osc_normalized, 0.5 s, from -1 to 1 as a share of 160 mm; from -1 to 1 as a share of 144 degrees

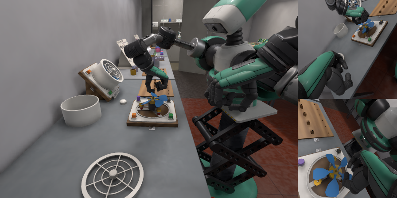R 429 43 969, 3 2 -100, -91 -42 -3, 4, tips 17 33 107, 18 61 108, 6 43 74, -10 40 65, -21 39 59. L 306 358 1048, 0 0 -100, -81 58 0, 4, tips 17 -33 106, 18 -60 108, 7 -43 74, -10 -40 66, -21 -39 60. Camera 523 656 1237, -9 -90 -43, -99 11 -1

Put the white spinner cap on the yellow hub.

[0.000, -0.001, 0.016, 0.000, 0.000, 0.000, 0.91, 0.000, 0.000, 0.000, 0.000, 0.000, 0.000, 0.000, 0.000, 0.000, 0.000, 0.001, 0.006, 0.000, 0.000, 0.000, 0.000, 0.000, 0.000, 0.000, 0.000, 0.000, 0.92, 0.000, 0.000, 0.000, 0.000, 0.000, 0.000, 0.000, 0.000, 0.000, 0.000, 0.000, 0.000, 0.000, 0.000, 0.000]
